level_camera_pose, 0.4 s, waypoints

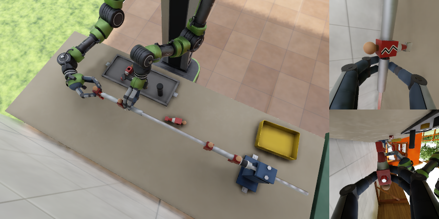R -335 764 380, 89 0 -45, 45 0 89, 22, tips 0 -20 145, 12 18 146, -12 19 146. L -167 758 300, -40 47 -79, 21 88 42, 17, tips 0 16 144, 12 -18 146, -12 -18 146. Base. Camera 889, -1 94 35, 100 1 0
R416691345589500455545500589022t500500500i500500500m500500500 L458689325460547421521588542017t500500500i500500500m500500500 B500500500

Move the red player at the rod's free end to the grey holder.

R404691353589500454546500589007t500516494i500487495m500486495 L458690325460547421521588542003t500486494i500513495m500512495
